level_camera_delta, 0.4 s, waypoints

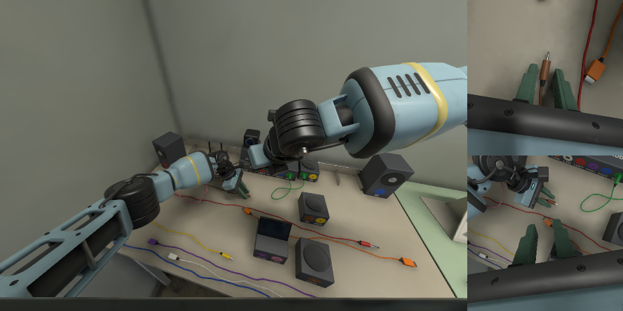R 76 315 320, -15 88 46, 95 0 30, 24. L 52 574 418, 55 81 -17, -28 -1 -96, 23. Base. Head 0 40. Camera 590, 0 64 76, 100 0 0

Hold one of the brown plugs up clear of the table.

R500500501 L500502500500500500480 B500500500
